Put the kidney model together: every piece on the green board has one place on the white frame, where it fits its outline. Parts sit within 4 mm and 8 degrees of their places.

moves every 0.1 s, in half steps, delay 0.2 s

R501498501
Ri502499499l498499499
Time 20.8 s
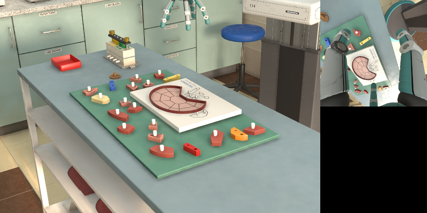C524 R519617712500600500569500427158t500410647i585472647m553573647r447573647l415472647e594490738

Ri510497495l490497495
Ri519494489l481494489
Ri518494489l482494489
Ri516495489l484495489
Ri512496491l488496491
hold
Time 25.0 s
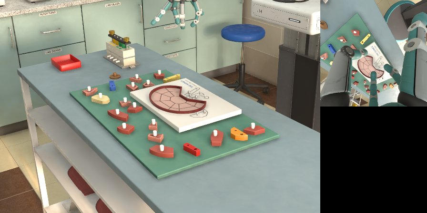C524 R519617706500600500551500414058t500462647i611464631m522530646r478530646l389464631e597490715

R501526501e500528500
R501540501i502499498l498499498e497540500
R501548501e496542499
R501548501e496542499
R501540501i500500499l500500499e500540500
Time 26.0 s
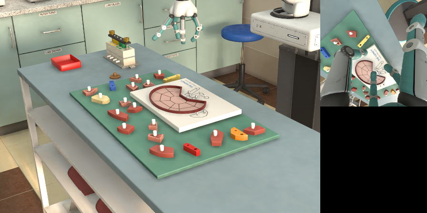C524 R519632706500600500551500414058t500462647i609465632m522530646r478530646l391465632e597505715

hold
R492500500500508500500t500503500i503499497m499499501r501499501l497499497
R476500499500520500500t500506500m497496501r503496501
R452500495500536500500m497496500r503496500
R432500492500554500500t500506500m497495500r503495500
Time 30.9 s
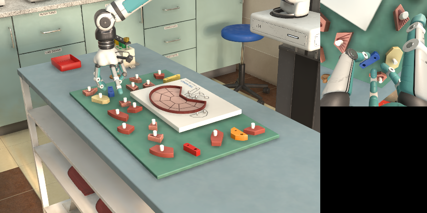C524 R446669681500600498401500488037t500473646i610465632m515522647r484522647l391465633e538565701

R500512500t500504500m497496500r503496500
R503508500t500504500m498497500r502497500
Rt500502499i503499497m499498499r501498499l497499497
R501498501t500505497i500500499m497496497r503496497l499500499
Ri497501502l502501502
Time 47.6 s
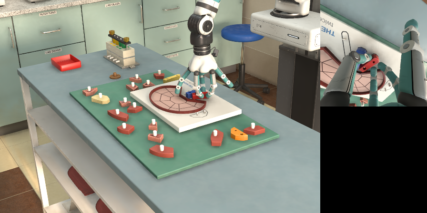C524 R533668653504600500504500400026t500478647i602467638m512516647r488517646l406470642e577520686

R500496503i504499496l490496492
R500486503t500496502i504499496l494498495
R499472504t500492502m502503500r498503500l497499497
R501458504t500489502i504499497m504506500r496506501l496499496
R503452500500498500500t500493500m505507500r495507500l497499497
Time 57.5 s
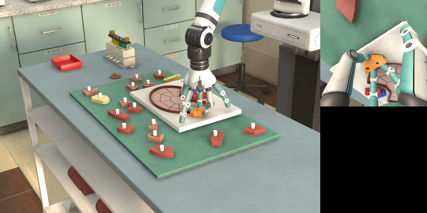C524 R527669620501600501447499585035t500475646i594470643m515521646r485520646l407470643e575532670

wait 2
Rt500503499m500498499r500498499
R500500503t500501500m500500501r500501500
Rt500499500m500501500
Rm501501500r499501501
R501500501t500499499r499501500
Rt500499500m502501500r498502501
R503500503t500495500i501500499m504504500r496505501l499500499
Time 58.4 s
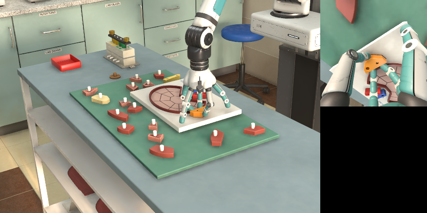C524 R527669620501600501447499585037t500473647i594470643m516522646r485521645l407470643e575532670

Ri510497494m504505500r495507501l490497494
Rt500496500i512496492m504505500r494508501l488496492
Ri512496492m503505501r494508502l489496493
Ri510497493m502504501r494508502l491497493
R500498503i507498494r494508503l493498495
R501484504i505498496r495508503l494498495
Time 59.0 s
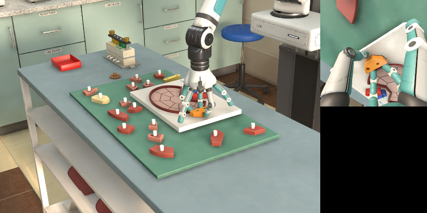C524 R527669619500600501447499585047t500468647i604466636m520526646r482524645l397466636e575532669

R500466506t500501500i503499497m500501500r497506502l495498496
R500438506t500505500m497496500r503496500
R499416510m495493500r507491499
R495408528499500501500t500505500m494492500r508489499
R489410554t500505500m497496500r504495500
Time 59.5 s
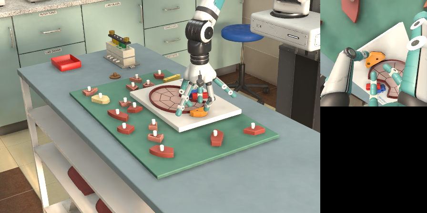C524 R527662620501600501447499585052t500469647i612464630m520528647r478530647l387463629e578528672

R484424585499498501500m497496500r503496500
R480446609497498503500t500502499i500500501m498498499r501498499
R476470622499498504500t500505498i496501504m496495498r503495498l503501503
R476490627500496503500t500499500i499500500m500499500r500499500l500501500
R474498629497496503500t500502499i499500501m499498499r501498499l501501501
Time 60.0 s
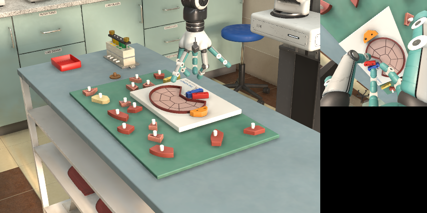C524 R524641637498600499446500584033t500476646i613463629m514520647r485521647l387463629e586514689

R476500630497496503500t500498501i503499497m501501501r500501501l499500498
R476500630499496504500l497499497
R474500629499498504500
R474498629499498504500l498499498
R476498627499496504500l497499497
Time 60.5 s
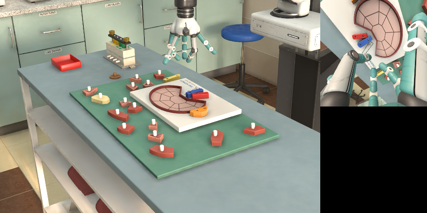C524 R517639672495600496443501582030t500477646i611464631m513518646r486519646l390465632e589508704

R478498622
R480502612500498503500
R484512585500498503500
R491526558500498503500
R495542531
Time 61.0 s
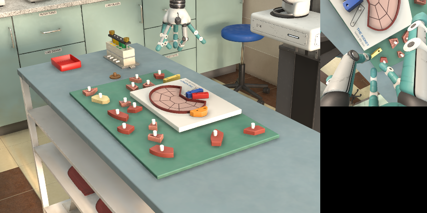C524 R510640706493599493441501581031t500477646i611464631m514518647r486519647l389464631e589508715

R499558510
R500568500
R503572500
R501570501
R501562501
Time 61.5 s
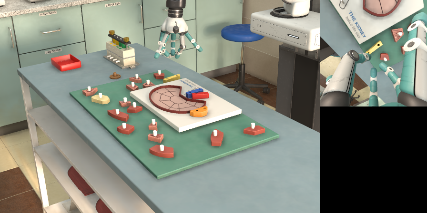C524 R508653714492599493440501580031t500477646i611464631m514518647r486519647l389464631e579512718

R503546500
R503530500
R503514500
R501504501
hold
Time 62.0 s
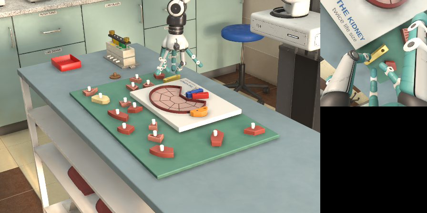C524 R508668714492599493440501580031t500477646i611464631m514518647r486519647l389464631e568519718

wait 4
R501498499
hold
hold
hold
R503504500
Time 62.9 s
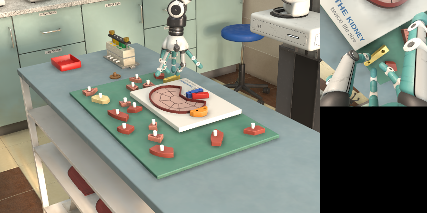C524 R508669714492599493440501580031t500477646i611464631m514518647r486519647l389464631e567520718

R501512499500498500500t500501500m499499500r501499500l498499498
R501518499t500504500m497496500r503496500
R501520501
R501518501t500504500m497496500r503496500
R501514501t500504500m497496500r503496500
R503508500t500504500r502496500
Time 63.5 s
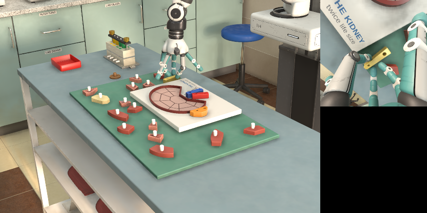C524 R508673713492599493440501580024t500480646i611464631m512516647r488517647l387463629e565522718

Rt500503498i501500499m498497498r502497498l501500501
R503500500t500505497i498501502m497495497r503496497l504501504
Ri495502504l507502506
Ri494502505r502497499l507503506
Rt500503499m499498499r500499500l505502504
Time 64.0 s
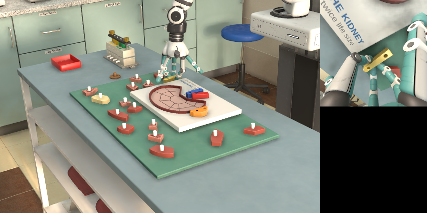C524 R508675713492599493440501580015t500484646i610464632m509512646r491513646l388464630e563524718

R501494501i496501503l505502503
R501478501l504501503
R501454501l504501503
R503424500
R501400501
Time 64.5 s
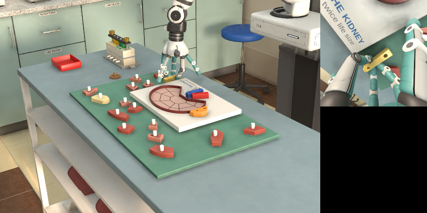C524 R508673713492599493440501580015t500484646i603466637m509512646r491513646l397467637e564522718

R501390501
R503392500t500504498i498501501m499496498r500498499
R506414491500498500500r501497499l501500501
R510442479500496500500i496501502m498496498l502501501
R521478456500492500500t500505498i495502503
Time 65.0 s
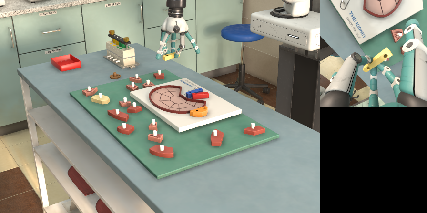C524 R508647713491599493440500580015t500484646i602467638m509512646r491513646l400467639e583510718

R529510433500490500500i494502503l501500500
R537534413500486500500t500503499i497501502m500497499r500499500l502500501
R543550402500484500500i501500500l501500500
R546558399499484499500t500503498r500498499
R544562403499486499500t500504498m498496499r501497499
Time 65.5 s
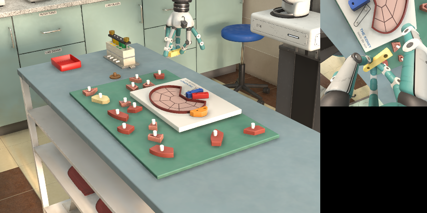C524 R515644699492599493433500574015t500484646i595469642m509512646r491512646l402468640e589508713

R539560420499488501500t500505497i499500500m498496498
R529554442499490501500i498500501m498495498r501497499l502501501
R517540466497494500500i498500501
R507526487t500505498i498501501l503501502
R503512497t500504498m499496498
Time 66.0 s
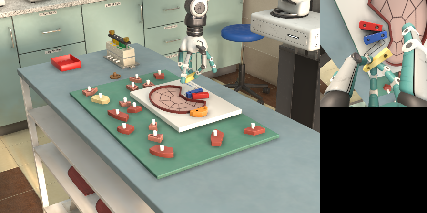C524 R525660675493599493424499565014t500484646i596469641m509512647r491512646l403468641e581513701

Rt500503499i501500499r500498499l499500500
Ri503499498m499497498l497499498
Rt500504498i504499498r499498499l496499498
hold
hold
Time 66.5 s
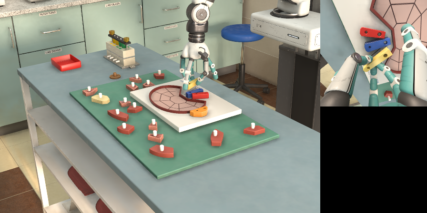C524 R526664673493599491424500565015t500483646i596469641m509512646r491512646l405469642e579514699

R500504503503498503500
R499510504506498506500
R500512503i501499499m500497499l499500499
R500510503501500501500
R500508503
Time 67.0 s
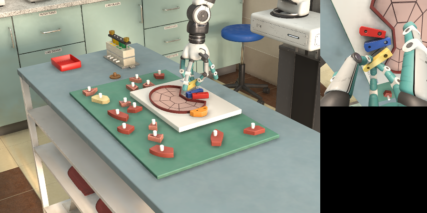C524 R526665673491599493423497564015t500484646i599468640m509512646r491512646l401468640e578515698

R501508501
R501508501
R501508501
R500506503
R500504503
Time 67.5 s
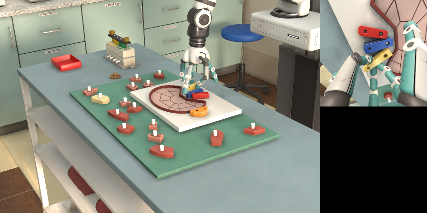C524 R526668673491599494423496564015t500484646i600467639m509512646r491512646l401468639e576517697

R501502501
hold
hold
R501500504
hold
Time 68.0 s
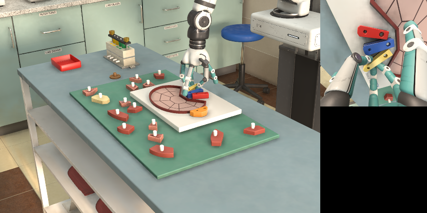C524 R526670673490599494423496564015t500484646i600467639m509512647r491512646l401468639e575517697

hold
R501498501
hold
Rt500503499r500499500
Rt500501500m500499500
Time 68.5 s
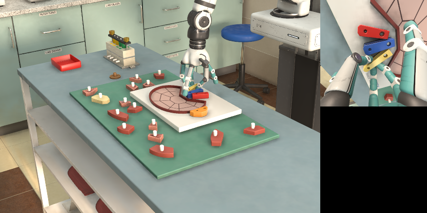C524 R526670673491599494423496564015t500484646i600467639m509512647r491512646l401468639e575517697

R500500503t500499500m500501500r500501500
Rm501501500r499501500
Rt500499500
R500500503t500499500m501501500r499501500
R499500504t500497500m502502500r498502500
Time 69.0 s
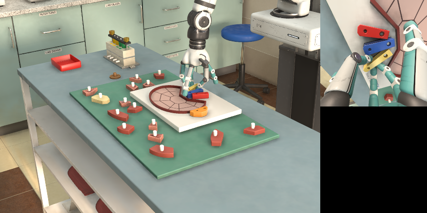C524 R526670673491599494423496564017t500482646i600467639m509513647r491513646l401468639e575518697

Rt500495500m503503500r497503500
Rt500495500
Rt500495500r498502500
hold
Rm500501500
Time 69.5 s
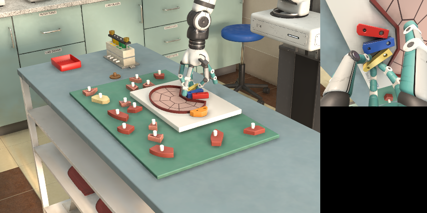C524 R525670673491599494423496564025t500478646i600467639m512516647r488516646l401468639e575518697

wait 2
R500484503
R500468503t500498501i513496490m501501500r499502501l487495490
R501450501503500497500t500499500m500500499r500501500
R500442500504500493500t500503499i508498494m498498498r502498499l492497494
R497448500506500489500t500503500i504499496m500501500r500501500l496499496
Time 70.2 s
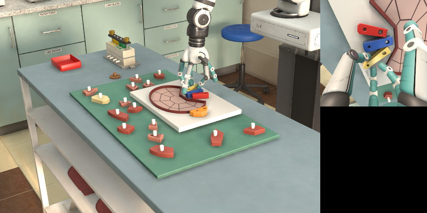C524 R525667674490599494423496564028t500475646i602467638m513517647r487517646l398467638e577516698

R499462501508500486500t500502500i501500499m499499500r501499500l499500499
R499480501507500490500t500503499i496501503m498498499r502498499l504502503
Rt500500501i501499499m501501501r499501501l498500499
R503498503m502502501
hold
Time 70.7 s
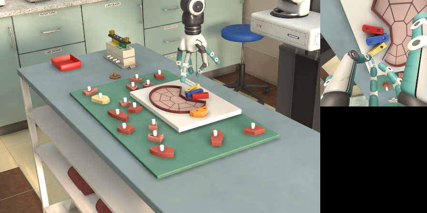C524 R525656673499600500423500564025t500478646i611464631m512516646r488516646l389464631e582512700

hold
hold
R500500503l499499499
R500502503
hold
hold
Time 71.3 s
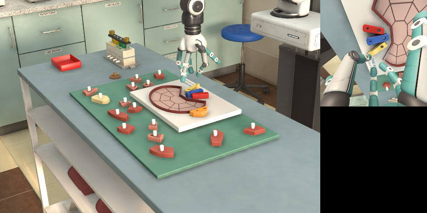C524 R525656674500600500423500564028t500478647i612463629m513518647r487518647l388464630e582512700

hold
Rt500497501i499501501m502503501r498503501l502501501
Rt500481505i493503506m511516505r488516505l507502506
Rt500460506i484506512m525534506r480528506l516505512
Rt500444500i480506513m529541502r468545500l520506513
Rt500458497i480506512m529539496r474535498l519506512
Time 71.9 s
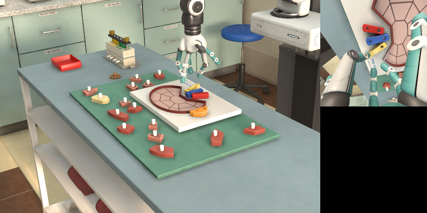C524 R525656674500600500423500564049t500466650i609465633m519526650r481526650l391465632e582513700

Rt500474495m518525494l514505507
Rt500487496m511514495r489515495
Rm504506497
hold
Rt500498499
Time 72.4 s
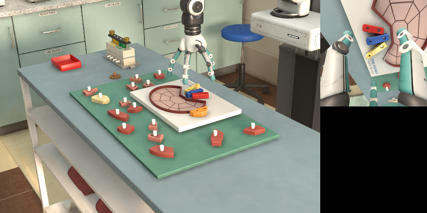C524 R525656674500600500423500564157t500413648i587472646m552571648r450568649l414472646e582513700

R496498501500502500500t500508499i496501500m498498500r501498499l504501500
R487498502500506500500t500512500i493502500m496495500r504495500l507502500
R472498500500514500500t500512500i491503500m495492500r505493500l509503500
R453498499499522501500t500508500i490503500m494492500r506492500l510503500
R436500499499532501500t500506500i490504500m494492500r506491500l510503500
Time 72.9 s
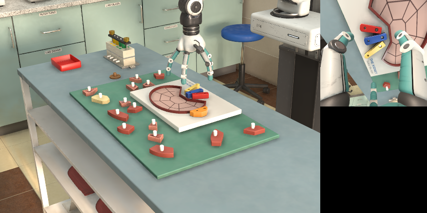C524 R523656674500600500425500567150t500420647i580474647m550568647r450568647l420474647e581513699

R422498496499538501500t500504500i490503500m494492500r506491500l510503500
R414498496499540501500t500504500i490503500m494491500r506491500l510503500
R414498496499542501500t500505500i490503500m494491500r507491500l511504500
R415498498499542501500t500506500i490503500m494491500r507491500l511504500
R415498498499542501500t500507500i490504500m493491500r507491500l511504500
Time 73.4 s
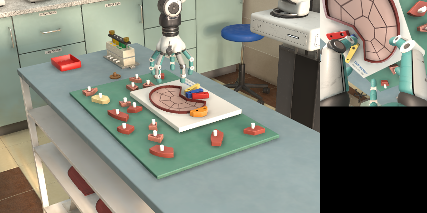C524 R503656672499600500451500587123t500429647i565478647m540556647r459555647l435479647e571520698

R414498496499540501500t500507500i490504500m493491500r507491500l511503500
R414498496500540503500t500508500i490504500m493491500r507491500l511503500
R414498496500542503500t500508500i489503500m493491500r507491500l511504500
R415498495499542501500t500509500i489503500m493491500r507491500l511504500
R415498495497542503500t500509500i488504500m493490500r507490500l512504500
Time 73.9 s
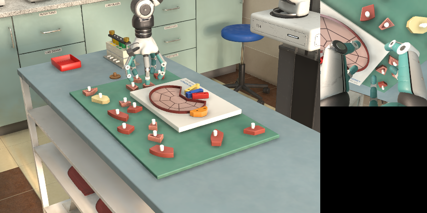C524 R478656671499600500490500599093t500440647i551484647m531542647r470542647l451484647e559531697

R414498496497542503500t500510500i488504500m493490500r507490500l512504500
R415498498499540501500t500510500i488504500m493490500r507490500l512504500
R415500498499540501500t500511500i489504500m493490500r507490500l511504500
R421504495500538503500t500511499i489504499m493490499r507490499l511504499
R431512496499534504500t500511499i489504499m493490499r507490499l511504499
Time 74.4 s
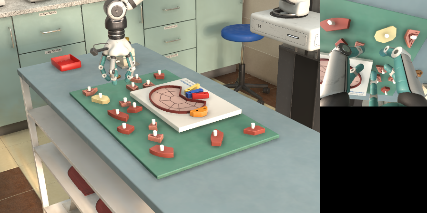C524 R454656670498600499529502596061t500455647i534489647m521528647r480528647l468490647e546549696

R445520496497526503500t500511500m496495500r504495500l506501500
R462528499499518501500t500511500i495501500m497496500r503496500l505501500
R477532500499512501500t500511500i495501500m497496500r502497500l504501500
R492526500t500511500i496501500l503501500
R499516501t500502499i494502498m496495498r504495498l506502498
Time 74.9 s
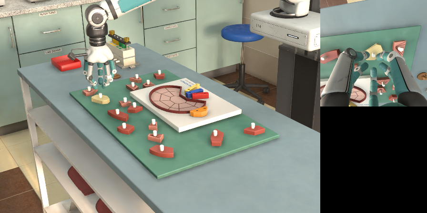C524 R439662669497600499553502585032t500472647i522493647m513518647r487518647l479493647e537575695

R501506501t500501500i499500500m499499500r501499500l501500500
Rt500502500
R503498500t500503499i498501499m499498499r501498499l502501499
Rt500500501i501500500m501501500r499501500l499500500
Rt500499500i501500500m501500500r499500500
Rt500503499i496501498m498497498r502497498l503501498
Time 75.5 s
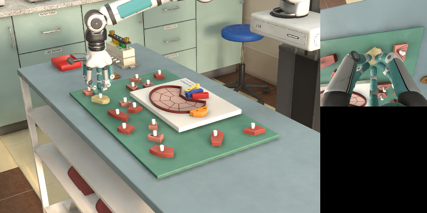C524 R438665669496600498554503584020t500480646i517494646m510514646r490514646l484495646e537582695

Rt500506498i493502497m495494497r505494497l507502497
Rt500505498
Rt500499501i504499502m502503502r498503502l496499502
hold
R504496501
Ri502499501
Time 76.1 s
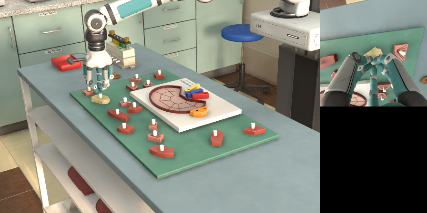C524 R438665669496600498554503584015t500483645i514495645m508512645r492512645l486495645e537582695

R504496501
hold
R504498501
hold
R504502501
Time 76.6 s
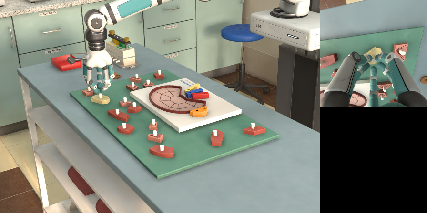C524 R438665669496600498554503584021t500481646i518494646m511515647r489515646l482494646e537581695

R506510500501502499500t500501500m500499500r500499500l501500500
R506516500t500504500i496502500m497496500r502497500l504501500
R504520501t500505500r503496500
R501516501500500500500t500505500i495502500m497496500r503496500l504501500
R503516503m499498500r502498500l503501500
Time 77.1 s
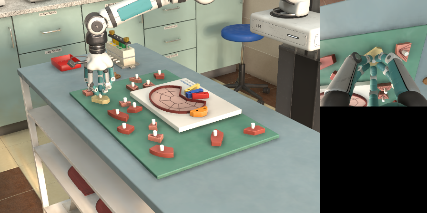C524 R438668668497600499555502584017t500483646i516495647m510513647r490514647l484495647e537583695

R504510501t500503498i495502497m497495497r503496497l505502497
R504504501t500505497i492502495m495493495r505493495l508503495
Ri493502496l507502496
Rm496495497r504495497
Rm496495497
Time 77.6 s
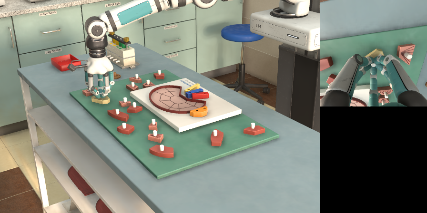C524 R438671668498600499555502584008t500488646i512496645m507509646r493510645l488496645e536587695

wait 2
R504486501
R504472501
R503454500500498500500
R506444500500496500500
R518448498500484500500
R532460495500470500500
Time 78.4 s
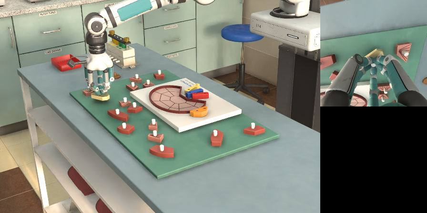C524 R438666668498600499554502584008t500488646i511496645m507509646r493510646l488496645e537583695

R548476491501452499500
R562490488501434499500
R573496485501424499500
R579498482501418499500
R582498482501414499500
